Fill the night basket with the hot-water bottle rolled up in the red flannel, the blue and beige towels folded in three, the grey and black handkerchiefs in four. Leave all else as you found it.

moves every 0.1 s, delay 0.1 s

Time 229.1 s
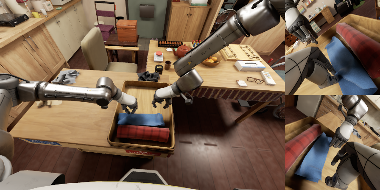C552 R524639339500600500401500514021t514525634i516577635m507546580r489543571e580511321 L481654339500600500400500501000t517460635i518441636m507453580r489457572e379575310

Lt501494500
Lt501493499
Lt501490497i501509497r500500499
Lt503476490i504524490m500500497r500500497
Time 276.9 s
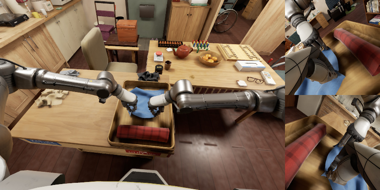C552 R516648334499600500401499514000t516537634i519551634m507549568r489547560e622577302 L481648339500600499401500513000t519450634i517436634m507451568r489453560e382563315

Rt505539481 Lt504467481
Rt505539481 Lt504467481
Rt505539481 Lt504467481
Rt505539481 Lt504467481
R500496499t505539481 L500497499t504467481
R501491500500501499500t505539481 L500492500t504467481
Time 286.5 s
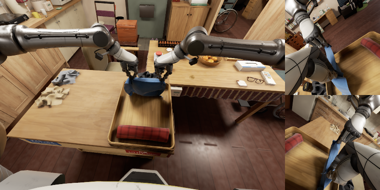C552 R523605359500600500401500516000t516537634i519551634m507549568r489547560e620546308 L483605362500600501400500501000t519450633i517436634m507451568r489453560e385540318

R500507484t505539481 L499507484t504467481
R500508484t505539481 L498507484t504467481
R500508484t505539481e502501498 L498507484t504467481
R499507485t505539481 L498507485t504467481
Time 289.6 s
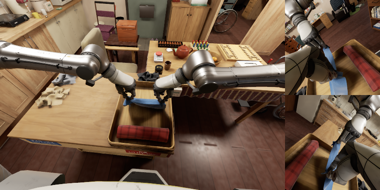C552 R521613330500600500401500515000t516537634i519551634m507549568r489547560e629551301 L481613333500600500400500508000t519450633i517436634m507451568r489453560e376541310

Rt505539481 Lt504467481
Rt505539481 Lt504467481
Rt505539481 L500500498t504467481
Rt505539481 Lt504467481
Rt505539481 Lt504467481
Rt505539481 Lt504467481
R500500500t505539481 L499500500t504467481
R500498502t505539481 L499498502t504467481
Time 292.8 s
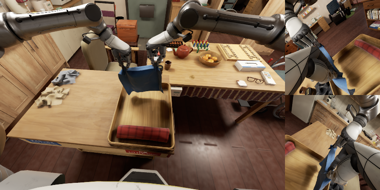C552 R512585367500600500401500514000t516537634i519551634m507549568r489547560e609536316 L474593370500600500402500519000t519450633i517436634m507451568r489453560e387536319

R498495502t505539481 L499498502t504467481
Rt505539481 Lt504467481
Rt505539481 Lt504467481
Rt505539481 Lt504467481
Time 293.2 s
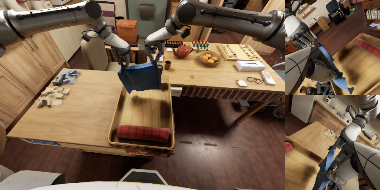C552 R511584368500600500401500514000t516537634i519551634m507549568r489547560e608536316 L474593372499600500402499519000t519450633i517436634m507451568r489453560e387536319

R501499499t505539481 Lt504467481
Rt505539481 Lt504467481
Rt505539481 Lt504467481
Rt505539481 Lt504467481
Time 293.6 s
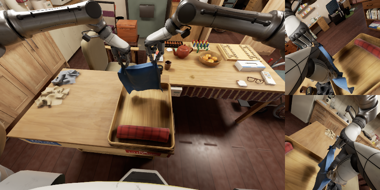C552 R511584369500600500401500514000t516537634i519551634m507549568r489547560e608536316 L474593372499600500402499519000t519450633i517436634m507451568r489453560e387536319

Rt505539481 Lt504467481
Rt505539481 Lt504467481
Rt505539481 Lt504467481
Rt505539481 Lt504467481
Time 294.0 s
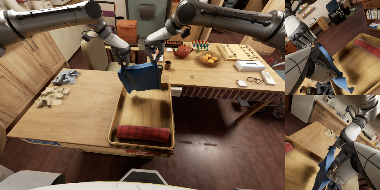C552 R511584369500600500401500514000t516537634i519551634m507549568r489547560e608536316 L474593372499600500402499519000t519450633i517436634m507451568r489453560e387536319

Rt505539481 Lt504467481
Rt505539481 Lt504467481
Rt505539481 Lt504467481
Rt505539481 Lt504467481
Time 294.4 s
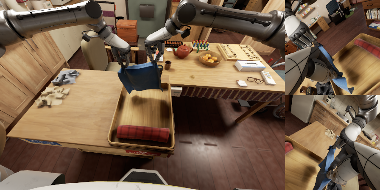C552 R511584369500600500401500514000t516537634i519551634m507549568r489547560e608536316 L474593372499600500402499519000t519450633i517436634m507451568r489453560e387536319

Rt505539481 Lt504467481
Rt505539481 Lt504467481
Rt505538481 Lt504467481
Rt505538481 Lt504467481
R500499499499500500500t505539481 L499499500499500500500t504467481
R499499500496500500500t505539481 L499499500497500501500t504467481
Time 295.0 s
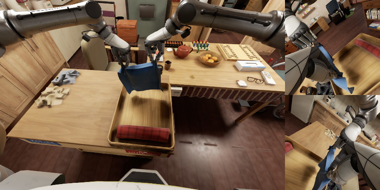C552 R511584369500600500401500514000t516537634i519551634m507549568r489547560e608536316 L473593372499600500402499519000t519450633i517436634m507451568r489453560e387536319

R498499501494500501500t505539481 L498500501494500501500t504467481
R498500503492500501500t505538481 L497500503492499502500t504467481
R498500504490500501500t505539481 L497500503490498502500t504467481
R497500504488500501500t505539481 L496499504488498502500t504467481
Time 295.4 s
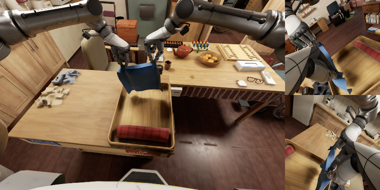C552 R510584369499599490401500514000t516537634i519551634m507549568r489547560e603538319 L472593373498599490402500518000t519450633i517436634m507451568r489453560e391537322

R496500504487500502500t505539481 L495500504487498502500t504467481
R496500504486500502500t505539481e478506511 L495500504486498503500t504467481
R496500504486500502500t505539481 L495500504486498503500t504467481
R496499504487500502500t505539481 L495500504487498503500t504467481
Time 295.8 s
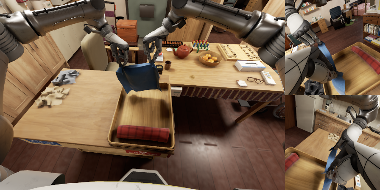C552 R508584371496595470401500514000t516537634i519551634m507549568r489547560e595541323 L470593374496595470401500515000t519450633i517436634m507451568r489453560e398540326

R497501503487499502500t505539481 L496501504488498502500t504467481
R497500503488499501500t505539481 L496500504488498502500t504467481
R497500503489500501500t505539481 L496500503489498502500t504467481
R498500503491500501500t505539481 L496500502491498502500t504467481
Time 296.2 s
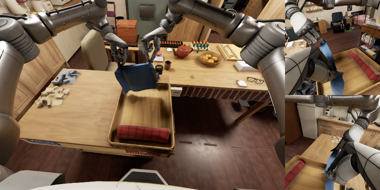C552 R506585372494588452401501513000t516537634i519551634m507549568r489547560e586544326 L468594376495588452401500511000t519449633i517436634m507451568r489453560e406543330

R499500501493500501500t505539481 L497500501493499501500t504467481
R499499500495500501500t505538481 L498500500495500501500t504467481
R500499499497500500500t505538481 L499500499497500501500t504467481
Rt505539481 Lt504467481
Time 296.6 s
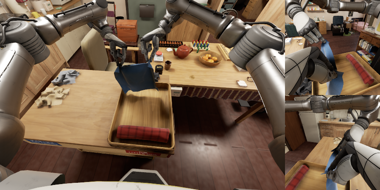C552 R505585373493582443401500513000t516537634i519551634m507549568r489547560e582546327 L467594376495582443400500510000t519449633i517436634m507451568r489453560e410545331

Rt505539481 Lt504467481
Rt505539481 Lt504467481
Rt505538481 Lt504467481
Rt505538481 Lt504467481
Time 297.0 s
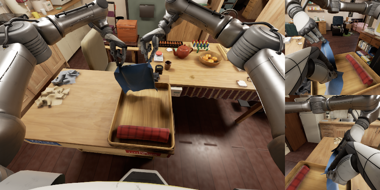C552 R505585373493582443401501513000t516537634i519551634m507549568r489547560e581546328 L467594376495582443400500510000t519449633i517436634m507451568r489453560e410545331

Rt505539481 Lt504467481
Rt505539481 Lt504467481
Rt505539481 Lt504467481
Rt505538481 Lt504467481
R502501499t505538481 L501501499t504467481
R502504499t505539481 L501504499t504467481
R503506500t505539481 L501506499t504467481e509502504
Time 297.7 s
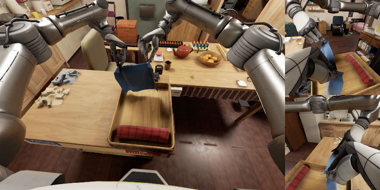C552 R505586373493582443401501513000t516537634i519551634m507549568r489547560e581547328 L467595376495582443400500510000t519449633i517436634m507451568r489453560e410546332

R504507500501499501500t505539481 L502507500500499500500t504467481
R505508499t505538481 L504508500t504467481
R506508498t505538481 L506508498t504467481
R508507498t505539481 L507507498501500501500t504467481
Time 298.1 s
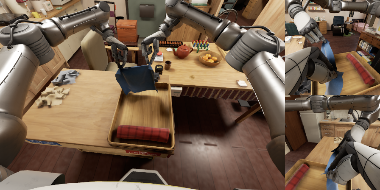C552 R506589373493582443401500512000t516537634i519551634m507549568r489547560e582549327 L468598377495582442400500509000t519449633i517436634m507451568r489453560e412547332

R510505497t505539481 L508506497t504467481
R510504497t505539481e502500500 L509505497t504467481
R511504497t505538481 L510503497t504467481
R511503497t505538481 L510503497t504467481
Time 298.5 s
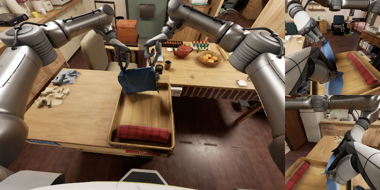C552 R510591373493582443401500512000t516537634i519551634m507549568r489547560e585549327 L472600376495582443400500509000t519449633i517436634m507451568r489453560e413548333

R511502496t505538481 L510503496t504467481
R510503496t505539481 L510503495t504467481
R510504495t505539481 L509503495t504467481e508500503
R510504495t505538481 L508504495t504467481
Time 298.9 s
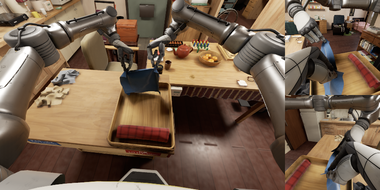C552 R514593372493582443401499512000t516537634i519551634m507549568r489547560e589550325 L476602375495582443400500509000t519449633i517436634m507451568r489453560e414549333

R509504494t505538481 L508504495t504467481
R508505493t505538481 L507504494t504467481
R507504494t505539481 L506503494t504467481
R506503495t505539481 L505502494t504467481
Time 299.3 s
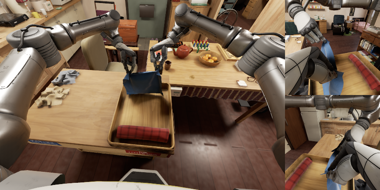C552 R517596370493582443401499512000t516537634i519551634m507549568r489547560e593552324 L479605374494582443400500509000t519449633i517436634m507451568r489453560e415550333

R505501496t505538481 L503501495t504467481
R504501496t505538481 L502501496t504467481
Rt505538481 Lt504467481
Rt505539481 L500500498t504467481
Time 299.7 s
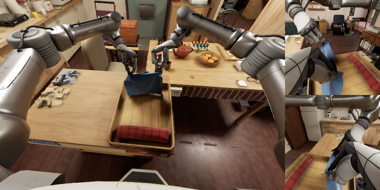C552 R519597369493582443401499512000t516537634i519551634m507549568r489547560e594552323 L481605372494582443400500509000t519449633i517436634m507451568r489453560e414550333

Rt505539481 Lt504467481
Rt505538481 Lt504467481
Rt505538481 Lt504467481
Rt505538481 Lt504467481
Rt505539481 Lt504467481
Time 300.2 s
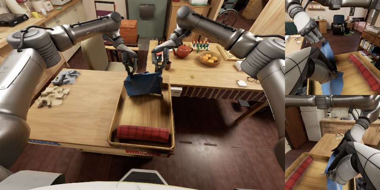C552 R519597369493582443401500512000t516537634i519551634m507549568r489547560e594552323 L481606372495582443400500509000t519449633i517436634m507451568r489453560e414550333

Rt505539481 Lt504467481
Rt505538481 Lt504467481
R501500497t505538481 L499499498501500500500t504467481
R501501496501500499500t505538481 L499499497502500500500t504467481
R501503496502500499500t505538481 L499499495503500499500t504467481
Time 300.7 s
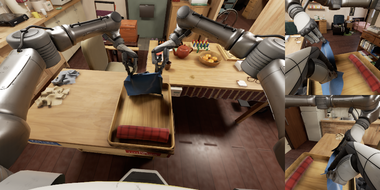C552 R519597369493582444401500512000t516537634i519551634m507549568r489547560e595552323 L481606372495582443400500509000t519449633i517436634m507451568r489453560e413550333

R501504495503500499500t505538481 L499499494503500499500t504467481
R501505493504500499500t505538481 L498499493504500500500t504467481
R501506492505500499500t505538481 L498499493505500500500t504467481
R501507491506500499500t505538481 L499499492506500499500t504467481
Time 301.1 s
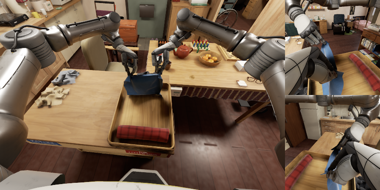C552 R519600367494585447401501512000t516537634i519551634m507549568r489547560e599553321 L480606370495585447400500509000t519449633i517436634m507451568r489453560e409549331

R501507491506500499500t505538481 L499499491506501499500t504467481
R501506491506500499500t505538481 L500499490506501499500t504467481
R502506490506500500500t505538481 L500500490507500500500t504467481
R502506490506500500500t505538481 L500500490507500500500t504467481
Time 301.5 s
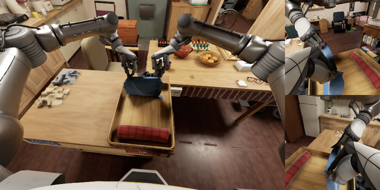C552 R519603364495589455401501513000t516537634i519551634m507549568r489547560e604553319 L480606368496589455400500510000t519449633i517436634m507451568r489453560e403547329

R502505489506500499500t505538481 L500500490507500499500t504467481e490496496
R502504489507500499500t505538481 L501500489507500499500t504467481e490494495
R502504489507500499500t505538481 L500500489507500499500t504467481
R501504488507500499500t505538481e510495494 L500501488507500499500t504467481
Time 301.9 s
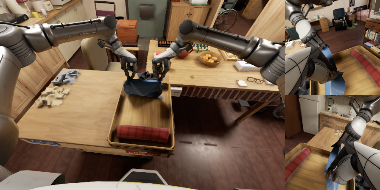C552 R520606361496593464401500513000t516537634i519551634m507549568r489547560e610553316 L481607364496593464400500509000t519449633i517436634m507451568r489453560e397544326

R501503488507500499500t505538481e510494494 L501501488506500499500t504467481
R502502488506500499500t505538481 L501501489506500499500t504467481
R502502489506500499500t505538481 L501501489506500499500t504467481
R502502490505500499500t505538481 L500500489506500499500t504467481e493493496
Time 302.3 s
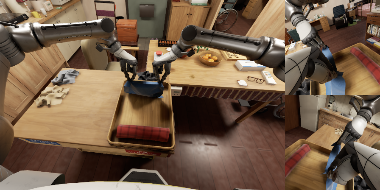C552 R521606357497596473401501513000t516537634i519551634m507549568r489547560e614549313 L481606360498596473400500509000t519449633i517436634m507451568r489453560e392542323

R501501490504500500500t505538481 L500501490505500499500t504467481e495494497
R501501492503500500500t505538481 L500500493504500500500t504467481e497498498
R501501494503500499500t505538481 L500501494t504467481
Rt505538481 Lt504467481
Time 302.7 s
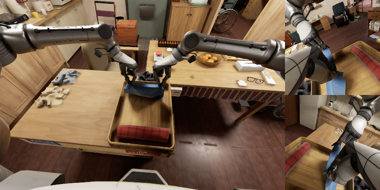C552 R521608354497598478401500513000t516537634i519551634m507549568r489547560e617548311 L481608358498598479400500509000t519449633i517436634m507451568r489453560e390540322

Rt505538481 L500499498501500500500t504467481
Rt505538481 Lt504467481
Rt505538481 Lt504467481
Rt505538481 Lt504467481
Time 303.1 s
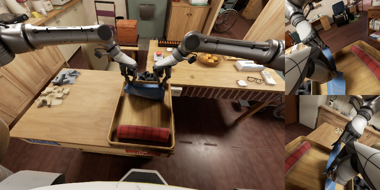C552 R521608354498598479401501513000t516537634i519551634m507549568r489547560e617548311 L482608357498598479400500509000t519450633i517436634m507451568r489453560e390540321

Rt505538481 Lt504467481
Rt505538481 Lt504467481
Rt505538481 Lt504467481
Rt505538481 Lt504467481
Rt505538481 Lt504467481
Rt505538481 Lt504467481
Rt505538481 Lt504467481
R501500497501499500500t505538481 L500499497501500500500t504467481
R501500494502499500500t505538481 L500499495502500499500t504467481
R501500492503500500500t505538481 L500499492504500499500t504467481
R501500490505500500500t505538481 L500498490505500500500t504467481
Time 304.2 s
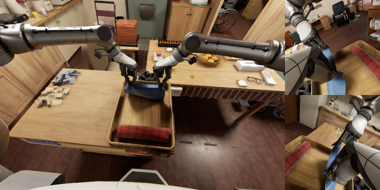C552 R521608352498598481401500512000t516537634i519551634m507549568r489547560e618548310 L482608356499598481400500509000t519450633i517436634m507451568r489453560e388540320

R502500488506500500500t505538481 L500498488505501500500t504467481
R502500486506500499500t505538481 L501498486506501499500t504467481
R502501485506499499500t505538481 L501499485506500499500t504467481
R501501485506499499500t505538481 L500499484506500499500t504467481
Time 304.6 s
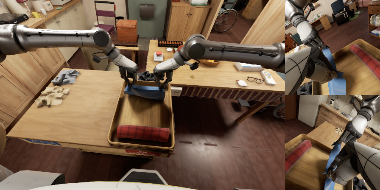C552 R522608348498599489401500513000t516537634i519551634m507549568r489547560e622547307 L482608352499599489400500509000t519450633i517436634m507451568r489453560e385538318

R501500485505500499500t505538481 L500499485506500499500t504467481
R501500485505500500500t505538481 L500499486505500499500t504467481
R501500487504500500500t505538481 L500499487504500500500t504467481e497495497
R501500489503500500500t505538481 L501499488503500500500t504467481e498495498
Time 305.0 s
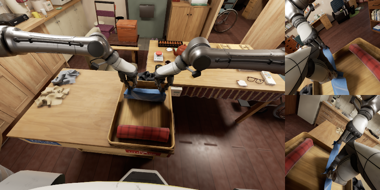C552 R522609343499600497401499512000t516537634i519551634m507549568r489547560e626547304 L483608347500600497400500509000t519450633i517436634m507451568r489453560e382536315

R501500491502500499500t505538481 L501499491503500499500t504467481
R501501493502500499500t505538481 L500500493t504467481
R500500495t505538481 L499500495501501500500t504467481
Rt505538481 Lt504467481
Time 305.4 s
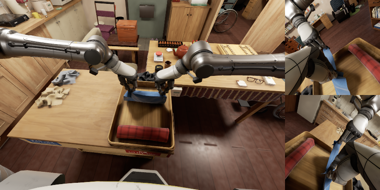C552 R522610340500600500401500513000t516537634i519551634m507549568r489547560e627547303 L483609344500600500400501509000t519450633i517436634m507451568r489453560e381536314

Rt505538481 Lt504467481
Rt505538481 Lt504467481
Rt505538481 Lt504467481
Rt505538481 Lt504467481
Rt505538481 Lt504467481
Rt505538481 Lt504467481
R500499497t505538481 L499499496500499500500t504467481
R499499494t505538481 L499500493t504467481
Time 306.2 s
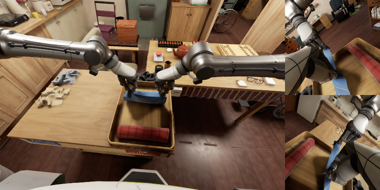C552 R522610340500600500401500513000t516537634i519551634m507549568r489547560e627547303 L483609343500600500400500510000t519450633i517436634m507451568r489453560e380536314

R499499491t505538481 L499501490500498500500t504467481
R498500488t505538481 L499502488501498500500t504467481
R498502486t505538481 L499504485501498500500t504467481
R499503484t505538481 L499506483t504467481
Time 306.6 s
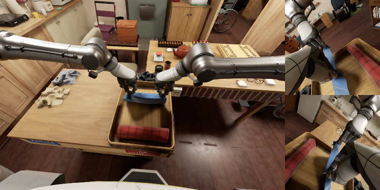C552 R522610336500600500401500513000t516538634i519551634m507549568r489547560e628548302 L482610340500600500400500507000t519450633i517436634m507451568r489453560e379536312

R499506484t505538481 L499508483t504467481
R499510485t505538481 L499510484t504467481
R499513487t505538481 L500512487t504467481
R500514489t505538481 L500513489t504467481
